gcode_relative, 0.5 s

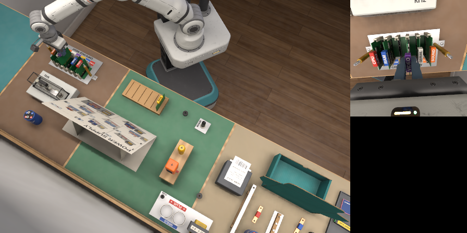R -62 -625 950, 1 -1 -100, -80 -60 0, 11. Base. Camera 797 -415 2080, -28 13 -95, 41 91 0

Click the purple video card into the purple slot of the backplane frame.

G91 G1 X0.1 Y-0.8 Z-47.2 A0.0 B0.0 C0.0 S0.0
